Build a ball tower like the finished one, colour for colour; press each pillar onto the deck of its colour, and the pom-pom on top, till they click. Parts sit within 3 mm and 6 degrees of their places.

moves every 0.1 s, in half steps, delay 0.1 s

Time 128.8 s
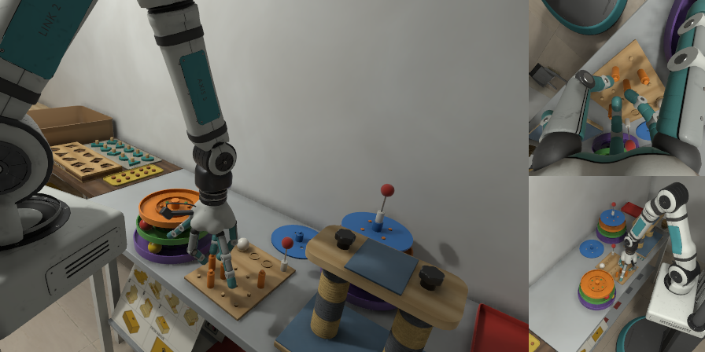C523 R479617402500600501567500574026t500479646i611464631m512517647r488517647l387463629e449461377

hold
hold
hold
hold
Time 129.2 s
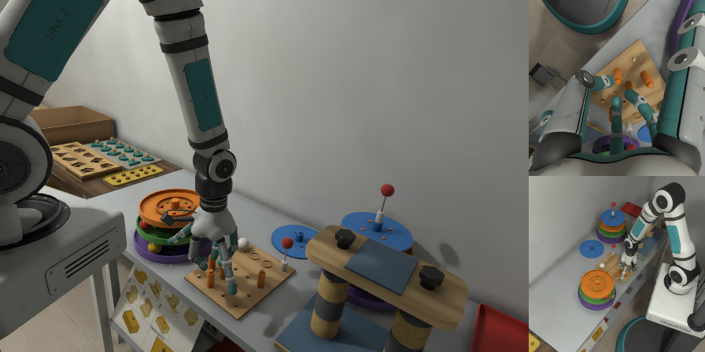C523 R479618402500600500567500574026t500479646i611464631m512517647r488517647l387463629e449461378

hold
R500520500
R500542500
R500544500
R500532500t500501500m499498500r501498500
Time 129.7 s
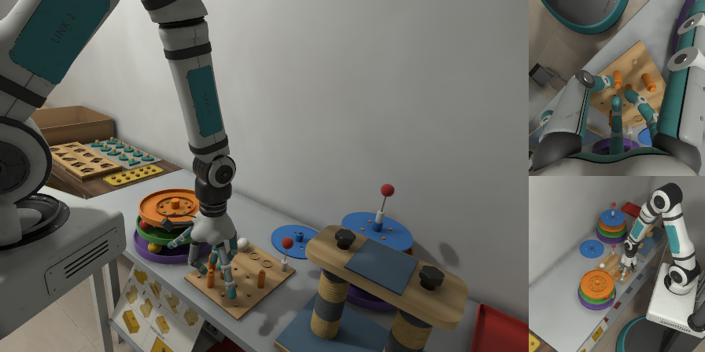C523 R479624402500600500567500574026t500479646i611464631m513517647r488517647l387463629e454466382

R498520498t500505500m497496500r503496500
R498510498r504495500
Rt500505500m497496499
R500500498t500503498m497497498r503497498
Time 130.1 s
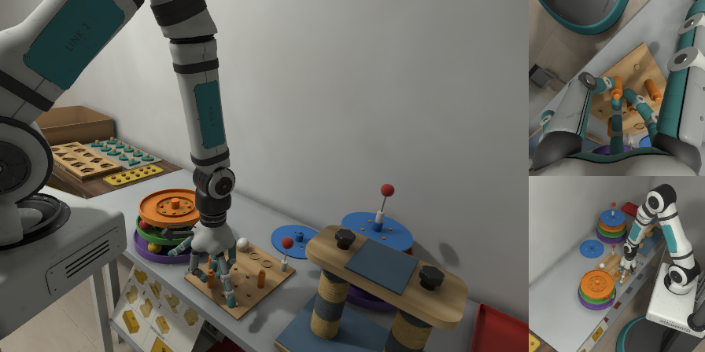C523 R479628402500600500567500574018t500483646i611464631m510514647r490513647l387463629e457468384

Rt500511494i499500500m493491495r507491494l504502504
Rt500518488i496501503m490486490r510486489l506502505
Rt500521487i494502505m488484488r511484488l506502505
Rt500520487i495502504r511484488l506502505
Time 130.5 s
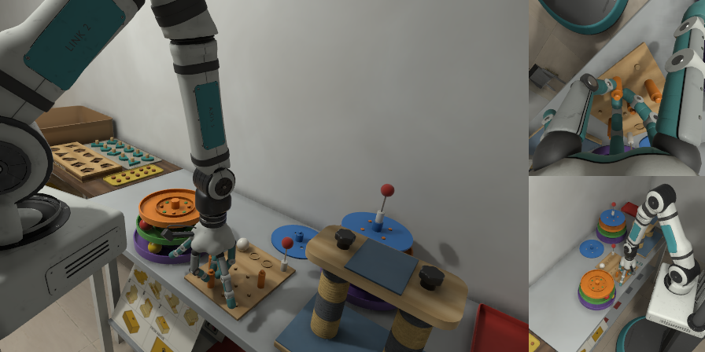C523 R479628402500600500567500574013t500486645i607465634m509511646r492512646l390464632e457468384

Rt500521486i497501502m488484487r512483487l506502505
Ri499501501l506502505
Rl506502504
Ri501500499l506502504
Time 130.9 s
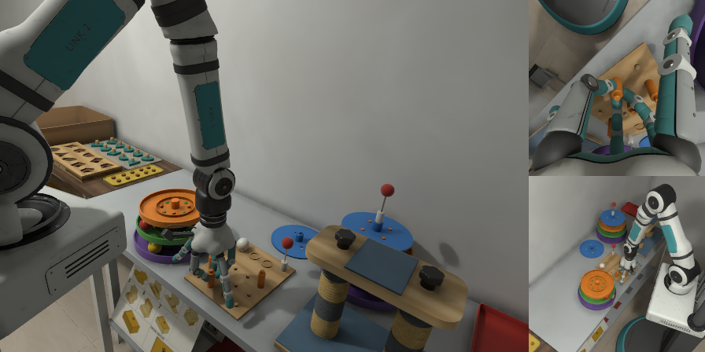C523 R479628402500600500567500574012t500486645i599468641m508511646r492511646l398467638e457468384

R498498498l506502503
Rl506502503
Ri497501502r511483487l505502503
Ri496501502l506502503
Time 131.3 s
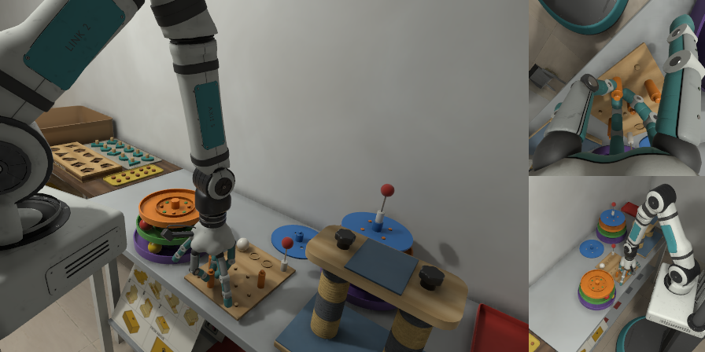C523 R478628402500600500567500574012t500486645i599468640m508511646r492511646l406470643e457468384

hold
hold
R498490498i496501502
R498478500
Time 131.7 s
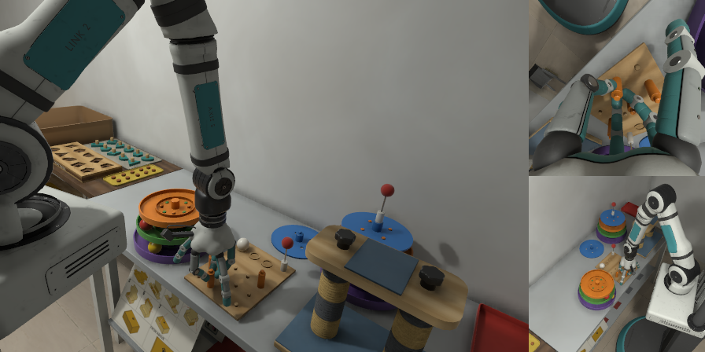C523 R478628402500600500567500574012t500486645i595469642m508511646r492511646l411471645e456467383

R498456502
R495436506i497501501
R486420519
R476414536
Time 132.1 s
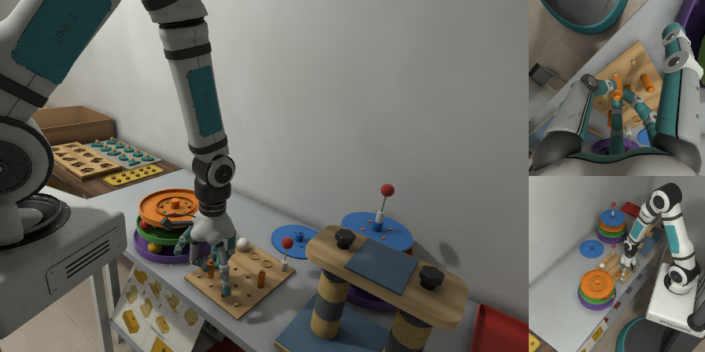C523 R478617404500600500567499574012t500486645i590471645m508511646r492511646l411471645e446459377

R466420553
R459432564500498502500
R454444573
R453452579500498500500
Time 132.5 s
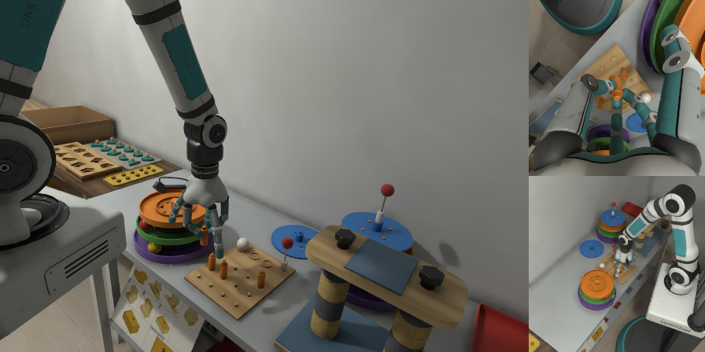C523 R470601416500600500567500574012t500486645i590471645m508511646r492511646l411471645e433454372

R451460581500498500500
R449468583
R447476585502498502500
R446484587
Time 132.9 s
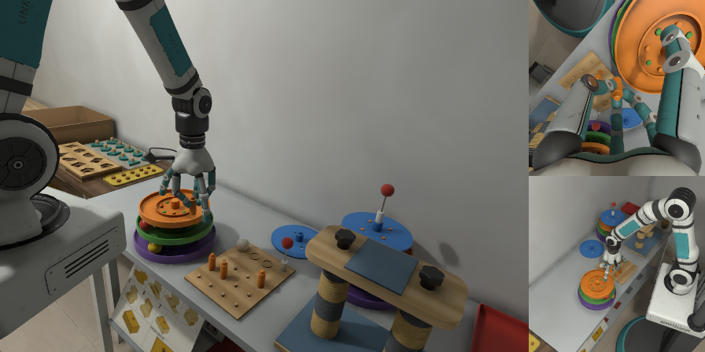C523 R459593434501600499566500575012t500486645i590471645m508511646r492511646l411471645e427454376

R446492587
R449502585
R456516572
R466526555502498500500
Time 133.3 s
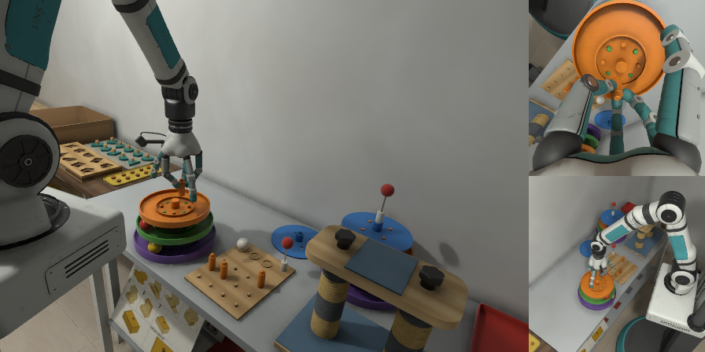C523 R448593453500600500566500576012t500486645i590471645m508511646r492511646l411471645e426458387

R481528530
R493524509
R500512500
hold
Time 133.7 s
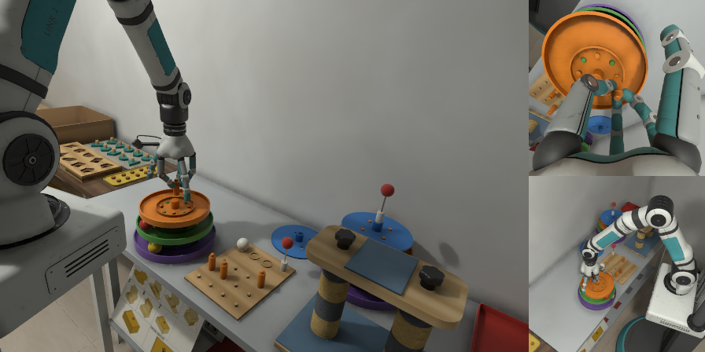C523 R444599459500600500565500576012t500486645i590471645m508511646r492511646l411471645e426461393

hold
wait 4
R502498496
hold
hold
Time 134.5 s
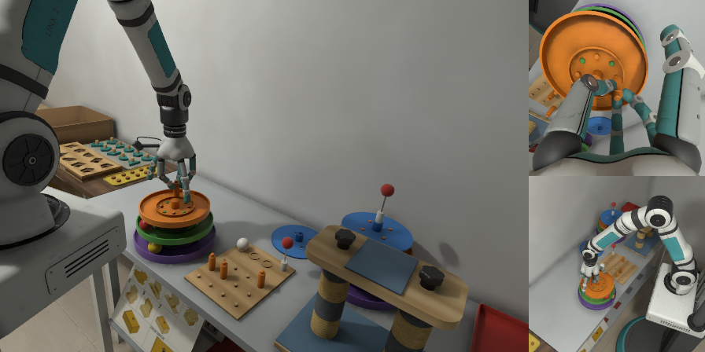C523 R444599459500600500565500576012t500486645i590471645m508511646r492511646l411471645e426461392

R502498498
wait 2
R502506496i499500501m488483487r511483488
R502514496
R500518496
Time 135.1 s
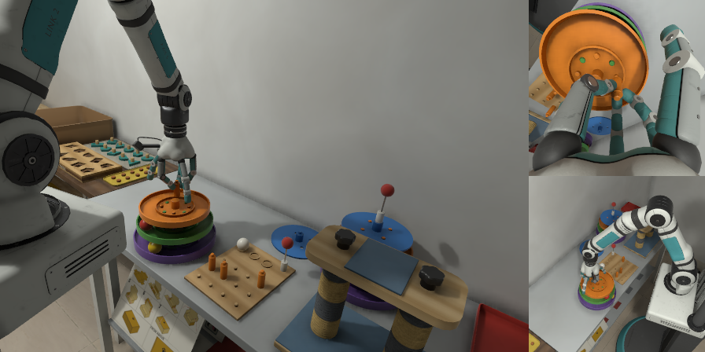C523 R444599459500600500565500576012t500486645i590471645m508511646r492511646l411471645e426461393

R500516498
R500518496
R502520496
R503524494
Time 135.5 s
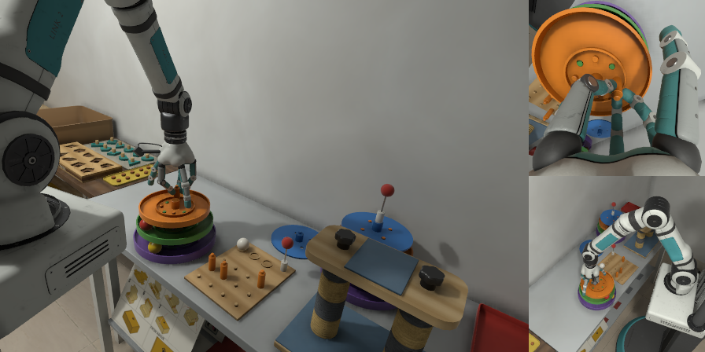C523 R444603459500600500565499576012t500486645i589471646m508511645r492511646l411471645e427463395

R501530494r512483487
R501530494t500522485m487483486r513482486
R501526492t500523484m486481485r513481485
R501518492t500525482m485480483r514480483
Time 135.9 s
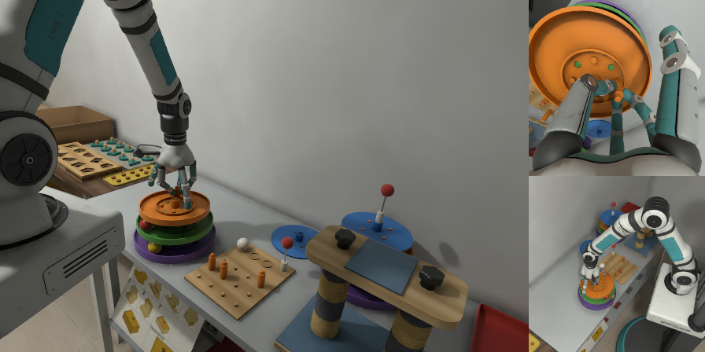C523 R444604460501600501565499576011t500487644i589471646m508511645r492511645l411471645e427463396

R501508494r514479483
R500500496t500525481m485479483
R500492496r515479483
R500490498
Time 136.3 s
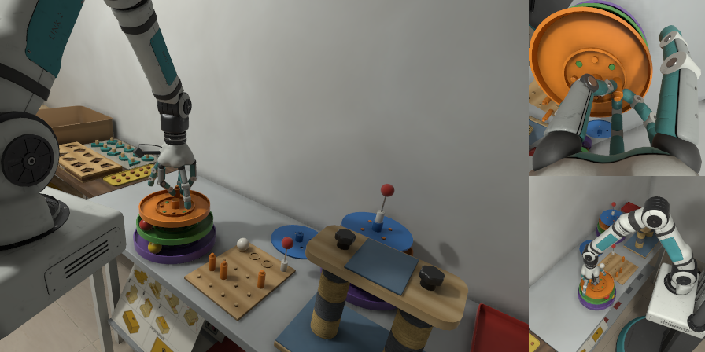C523 R444603459500600500565499576011t500487644i589471646m508511645r492511645l411471645e427463395

R502492498
hold
hold
hold
